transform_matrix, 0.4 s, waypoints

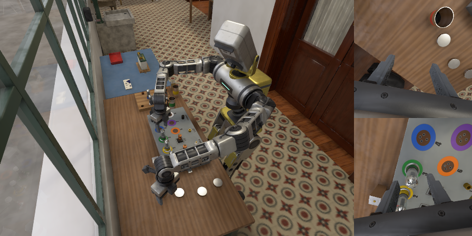R 471 -51 155, 0 0 -100, -88 -47 0, 52. L 592 363 193, 0 0 -100, -90 -44 0, 68. Base. Camera 697 768 1020, -27 -68 -69, -92 38 -2
right matrix: 0.471 -0.882 0.002 0.471 -0.882 -0.471 -0.002 -0.051 0.002 -0.001 -1.000 0.155; gripper: 0.052
left matrix: 0.442 -0.897 -0.001 0.592 -0.897 -0.442 -0.003 0.363 0.002 0.002 -1.000 0.193; gripper: 0.068
base: 0.000 0.000 0.000

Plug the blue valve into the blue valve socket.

right matrix: 0.655 -0.756 -0.004 0.463 -0.756 -0.655 -0.002 -0.123 -0.002 0.004 -1.000 0.195
left matrix: 0.442 -0.897 0.000 0.592 -0.897 -0.442 -0.002 0.362 0.002 0.001 -1.000 0.194
